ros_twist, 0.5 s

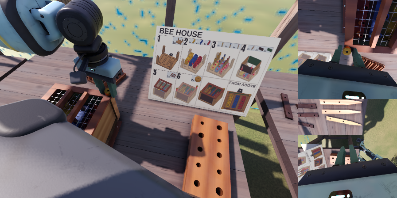R 440 -366 301, 0 0 -100, -86 -51 0, 14. L 376 289 162, 0 -1 -100, -12 99 -1, 33. Base. Head 29 52. Camera 189 36 480, 55 30 -78, 48 -88 0

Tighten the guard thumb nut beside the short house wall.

right_twist: {linear: {x: 0.000, y: 0.000, z: 0.000}, angular: {x: 0.00, y: 0.00, z: 0.00}}
right_gripper: {position: 0.014}
left_twist: {linear: {x: 0.000, y: -0.001, z: 0.000}, angular: {x: -0.01, y: 0.01, z: 2.02}}
left_gripper: {position: 0.033}
cmd_vel: {linear: {x: 0.000, y: 0.000}, angular: {z: 0.000}}
head: {pan: 0.00, tilt: 0.00}
